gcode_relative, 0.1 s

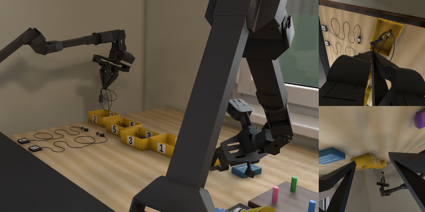R 487 -217 856, 10 76 -65, -99 15 3, 66. L 561 405 946, -33 -4 -94, 94 -4 -33, 1. Camera -180 -715 1190, 66 72 -23, 74 -67 3

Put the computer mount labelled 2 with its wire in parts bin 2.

T2 G91 G1 X-1.2 Y2.3 Z-10.1 A0.7 B0.0 C0.1 S0.0
